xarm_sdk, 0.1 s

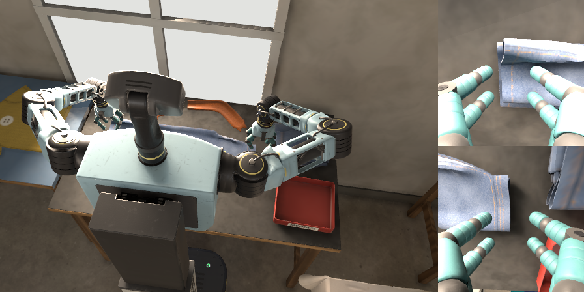R 442 -280 877, 0 3 -100, 0 -100 -3, 44, tips 19 -30 131, 19 30 131, -19 30 131, -19 -30 131. L 513 352 797, -1 -5 -100, 0 -100 5, 44, tips 18 30 131, 19 -30 131, -19 -30 131, -19 30 131. Base. Camera -410 -199 2048, 57 5 -82, 12 -99 2
right.set_servo_cartesian([441.6, -280.5, 877.2, -178.1, 0.1, 0.1])
right.set_gripper_position(332)
right.move_thumb(18.8, -30.0, 130.8)
right.move_index(18.6, 29.9, 131.0)
right.move_middle(-18.6, 29.7, 130.9)
right.move_ring(-18.6, -29.9, 130.7)
left.set_servo_cartesian([512.9, 352.4, 796.5, 177.1, 0.3, 0.0])
left.set_gripper_position(332)
left.move_thumb(18.4, 30.2, 131.3)
left.move_index(18.6, -29.6, 130.9)
left.move_middle(-18.6, -30.1, 130.8)
left.move_ring(-18.6, 29.6, 131.0)
base.move(0.0, 0.0, 0.0)

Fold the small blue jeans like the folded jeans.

right.set_gripper_position(335)
right.move_thumb(18.8, -29.8, 131.0)
right.move_index(18.6, 29.7, 131.0)
right.move_middle(-18.6, 30.0, 130.9)
right.move_ring(-18.6, -29.5, 130.7)
left.set_servo_cartesian([513.1, 352.5, 778.7, 177.2, 0.0, 0.0])
left.set_gripper_position(336)
left.move_thumb(18.4, 30.4, 131.3)
left.move_index(18.6, -29.2, 131.1)
left.move_middle(-18.6, -29.6, 130.9)
left.move_ring(-18.6, 29.4, 131.2)
base.move(0.1, -0.1, 0.0)
